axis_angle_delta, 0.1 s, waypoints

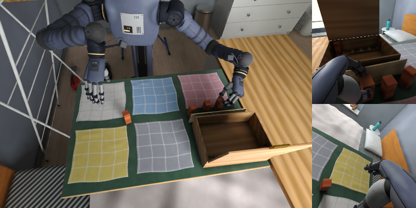R 580 -38 230, 0 0 -100, 100 0 0, 96, tips 15 -12 123, 21 106 124, 4 106 125, -13 107 122, -28 104 102. L 475 496 90, 27 -52 -81, -95 -29 -13, 25, tips 15 -26 124, 23 -67 126, 6 -66 125, -9 -41 58, -21 -40 52. Base. Camera 1029 219 799, -57 -5 -82, -10 100 0

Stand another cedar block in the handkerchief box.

right position: 0.0 0.0 0.0; thumb: 0.0 0.0 0.0
left position: 0.1 0.0 2.2; rotation: 0.12 -0.03 -0.99 1.0; gripper: 1.0; thumb: 0.2 -1.6 -0.4; index: -0.1 0.9 -0.2; middle: 0.0 0.8 -0.3; ring: -0.1 -0.1 -0.1; little: 0.0 0.0 0.0
base: 0.1 0.0 -0.1
